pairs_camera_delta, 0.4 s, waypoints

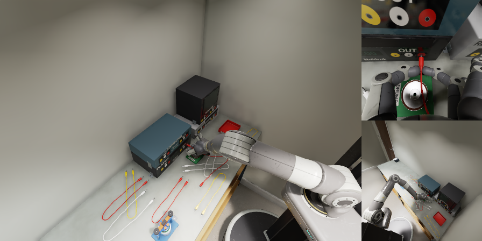R 71 186 1261, -52 15 84, 68 -52 52, 4, tips 0 -16 159, 30 119 162, 0 11 162, -30 114 166. Base. Camera 1017, -1 -75 -67

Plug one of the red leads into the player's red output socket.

position x=+0 y=-3 z=+0 grip=-4 thumb thumb_x=+0 thumb_y=+24 thumb_z=-17 index index_x=+0 index_y=-12 index_z=+9 middle middle_x=+0 middle_y=-36 middle_z=-30 ring ring_x=+0 ring_y=-5 ring_z=+4 | base forward=+0 left=+0 turn_left=+0.0
